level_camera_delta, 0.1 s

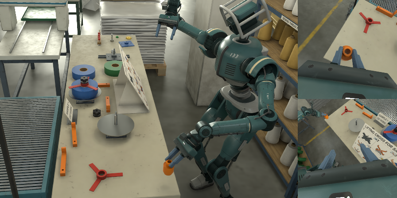R 126 700 1769, -23 72 -65, -94 1 35, 78. L 150 1021 1092, -66 70 -27, -39 -1 92, 29. Base. Camera 1139, 3 54 84, 100 -6 0

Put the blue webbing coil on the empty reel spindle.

R500500500 L515476525500517500491
